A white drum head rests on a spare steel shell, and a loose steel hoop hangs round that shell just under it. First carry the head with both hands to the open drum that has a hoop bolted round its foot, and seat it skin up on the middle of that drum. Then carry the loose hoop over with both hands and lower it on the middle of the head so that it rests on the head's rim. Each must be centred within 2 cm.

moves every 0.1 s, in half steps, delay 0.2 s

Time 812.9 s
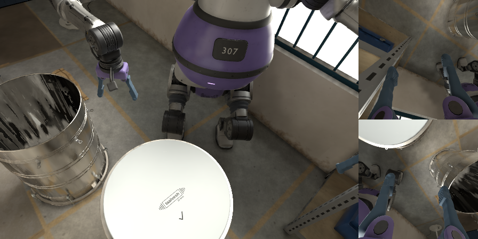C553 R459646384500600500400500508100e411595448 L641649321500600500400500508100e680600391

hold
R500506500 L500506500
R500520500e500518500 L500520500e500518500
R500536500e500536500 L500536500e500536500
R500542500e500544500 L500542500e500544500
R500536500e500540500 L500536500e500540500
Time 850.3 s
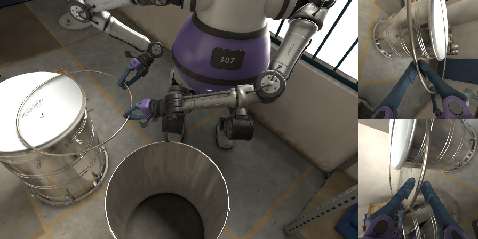C553 R449683433433550445539586532006e416615473 L459682392414550515451413508000e583630385

hold
hold
hold
L502500499500500500524
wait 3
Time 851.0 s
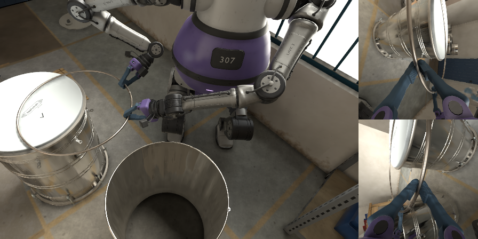C553 R449683433434550445539586532000e416615473 L459683392414550515451413508002e583630385

L500500500
hold
R495498496 L502500499
R487498489 L506498499
R476498481 L511494499
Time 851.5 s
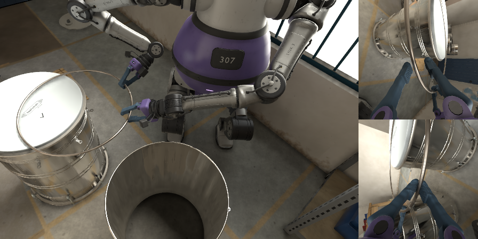C553 R449683433434550445539586532000e416615473 L459682392414550515451413508030e583630385

R467498475 L515492498
R476498481 L511494499
hold
hold
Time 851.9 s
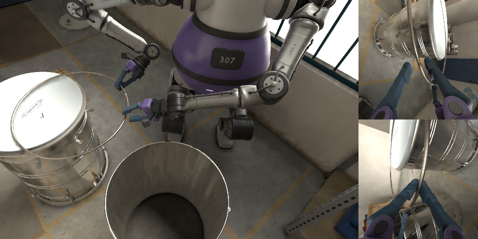C553 R444683429434550445539586532000e414611470 L462681392414550515451413508030e585629383

R483498494500498500500 L509496500
R465498490500496500500 L517492497
R459496488500496500500 L521490497
R456496490500494500500 L520488498
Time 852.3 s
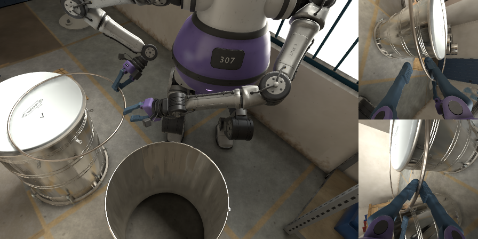C553 R441683428434550444539586532000e413609469 L463681392414550515451413508030e586629382

R440496504498488501500 L526484497
R426494519500482500500 L529482495
R425494538500478500500 L519488496
R427496550500478500500 L506498499
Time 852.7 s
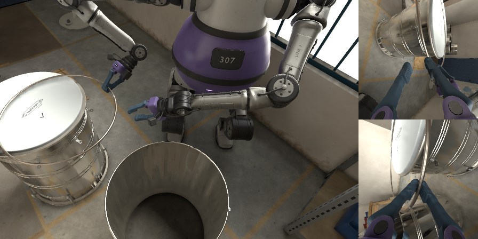C553 R430683427437550440536587534000e410597464 L468678391415550515451413508030e592629379

R428498552500476500500
R427498550500476500500 L500500500
R425498546501476502500
R422498541501476502500
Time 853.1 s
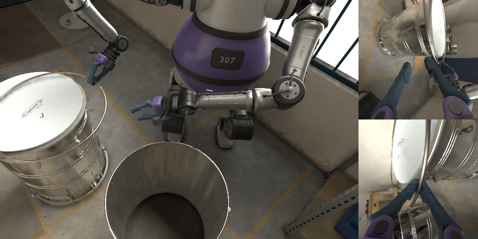C553 R413682436449550430530587540000e409583458 L470677391414550515451413508030e595629378

R422498537500478500500
R421500535500478500500
R423500530500478500500
R428498522501480502500
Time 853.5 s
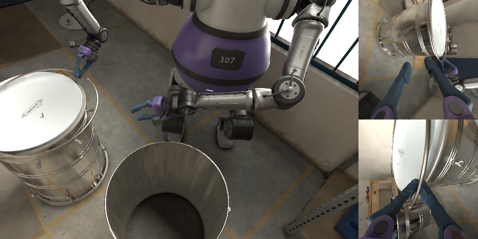C553 R396682445463550421521587545000e409581457 L470676391414550515451413508030e595629378

R436498517501482502500
R444500515500486500500
R451498511500488500500
R460498506501490502500
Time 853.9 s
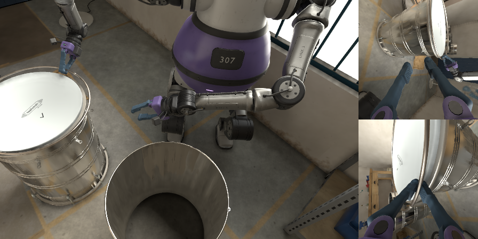C553 R380682451477550416513587548000e409585460 L470676391414550515451413508030e595629378

R472498504501492502500
R480498502500496500500
R489498501
hold
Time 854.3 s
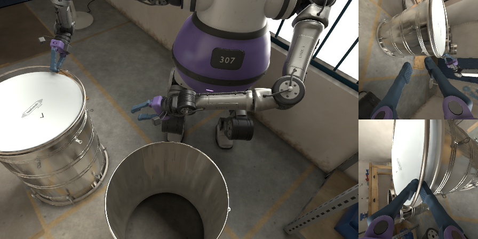C553 R371682453484550415509587549000e409589463 L470676391415550515451413508030e595629378

hold
hold
R500496496
R501494493500500500515
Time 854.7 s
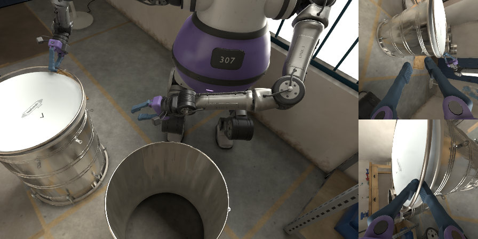C553 R369682453485550415509587549000e409590464 L470676391415550515451413508030e595629378

hold
hold
R500500500
hold
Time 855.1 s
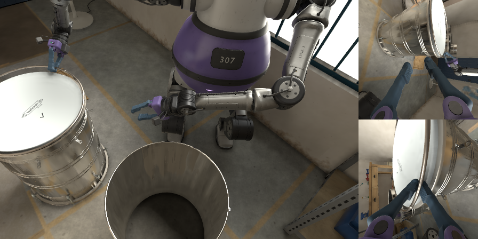C553 R369681452485550415509587549007e409589463 L470676391414550515451413508030e595629378

R500508509
R503510517
R506514522
R503512517501500502507
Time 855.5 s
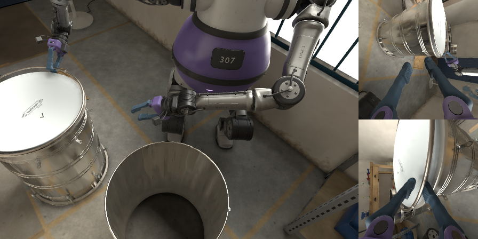C553 R369681452485549414509587548014e409589463 L470676391414550515451413508030e595629378

R503512517
R504516516500500500515 L500500500500500500540
R504516519502500499500 L500500500
R506518527503500496515
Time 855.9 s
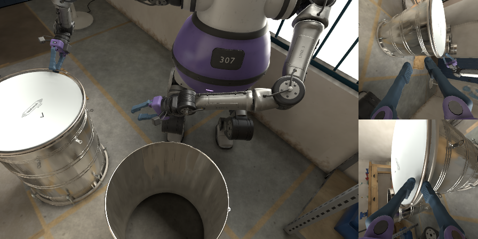C553 R370684456485549414508587549019e410593465 L470676391414550515451413508030e595629378

R505488525500500500500
R507468528500500500516
R506454531
R506440531500500500512
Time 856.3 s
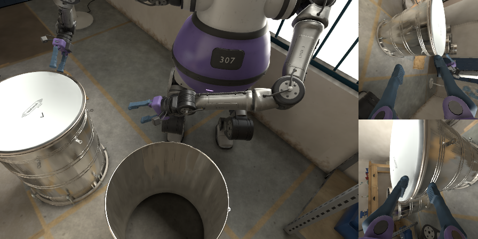C553 R371684460485550415509587549045e410595468 L470676391414550515451413508070e595629378

R505440525
R505452520
R502474512
hold
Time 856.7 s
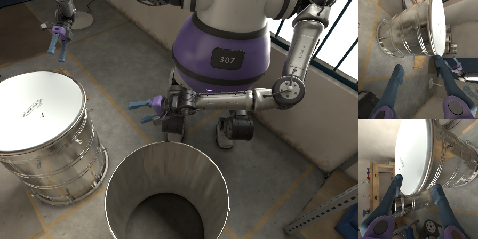C553 R372672467485550415509586549071e409589464 L470676391414550515451413508070e595629378

hold
R500500500
hold
hold
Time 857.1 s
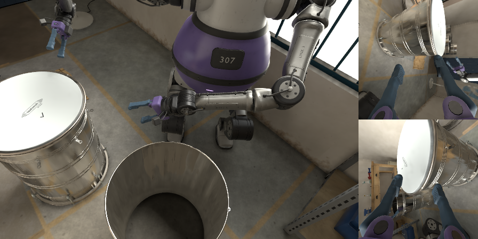C553 R372669469485550415509587549071e409588463 L470676391414550515451413508070e595629378

hold
hold
hold
hold
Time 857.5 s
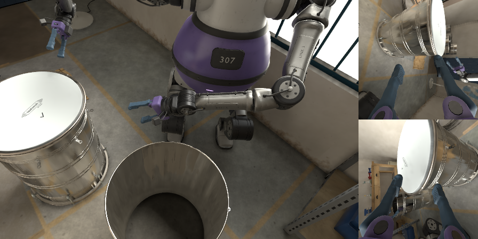C553 R372669469485550415509587549071e409588463 L470676391414550515451413508070e595629378

hold
hold
hold
hold
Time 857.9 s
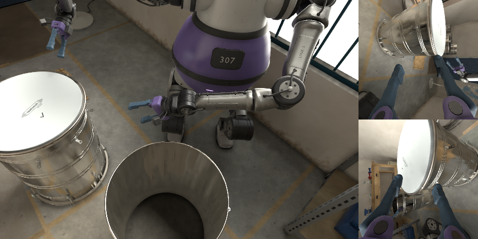C553 R372669469485550415509587549071e409588463 L470676391414550515451413508070e595629378

done
